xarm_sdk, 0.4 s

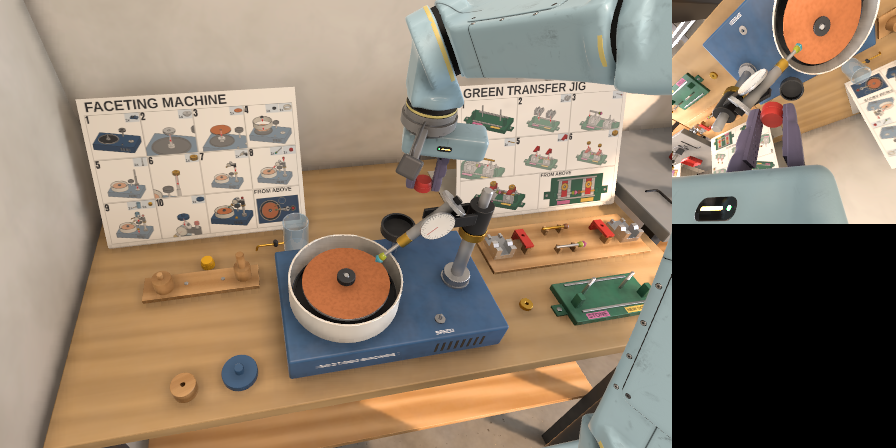R 128 -406 313, 0 0 -100, 94 -33 0, 24. Base. Camera 344 29 690, -16 -69 -71, -98 19 4
arm.set_servo_cartesian([127.9, -405.9, 313.3, -179.9, -0.2, 70.6])
arm.set_gripper_position(280)
base.move(0.0, 0.0, 0.0)

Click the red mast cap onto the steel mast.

arm.set_servo_cartesian([34.7, -407.8, 330.6, -179.7, -0.4, 61.4])
arm.set_gripper_position(177)
base.move(-0.1, 0.0, 0.0)
